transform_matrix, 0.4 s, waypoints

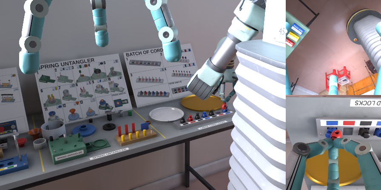R 12 -542 80, 0 0 -100, 97 -23 0, 1, tips 0 -9 146, 7 4 146, -7 4 146. L 538 261 497, 0 0 -100, 0 -100 0, 142, tips 0 82 147, 71 -41 147, -71 -41 147. Base. Camera 536 581 553, -12 -93 -34, -99 15 -5
right matrix: 0.229 0.973 0.002 0.012 0.973 -0.229 -0.003 -0.542 -0.002 0.002 -1.000 0.080; gripper: 0.001; thumb: 0.000 -0.009 0.146; index: 0.007 0.004 0.146; middle: -0.007 0.004 0.146
left matrix: 1.000 0.000 -0.002 0.538 0.000 -1.000 0.000 0.261 -0.002 0.000 -1.000 0.497; gripper: 0.142; thumb: 0.000 0.082 0.147; index: 0.071 -0.041 0.147; middle: -0.071 -0.041 0.147
base: 0.000 0.000 0.000

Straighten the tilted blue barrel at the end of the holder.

right matrix: 0.236 0.972 0.000 0.009 0.972 -0.236 -0.004 -0.544 -0.004 0.001 -1.000 0.081; gripper: 0.004; thumb: 0.000 -0.010 0.147; index: 0.009 0.005 0.146; middle: -0.009 0.005 0.147
left matrix: 1.000 0.000 -0.002 0.538 0.000 -1.000 -0.001 0.260 -0.002 0.001 -1.000 0.497
